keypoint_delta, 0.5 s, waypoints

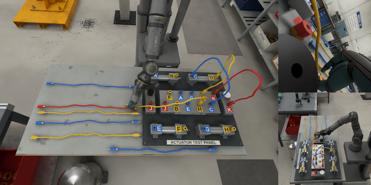R -11 636 245, -36 93 -13, -30 -25 -92, 12, tips 13 22 104, 13 57 105, 5 36 63. Base. Camera 1482, 5 89 44, 100 -5 0

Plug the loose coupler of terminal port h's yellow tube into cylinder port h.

R498504500498498487505503509t500507500i501491499m500501500 B500500500
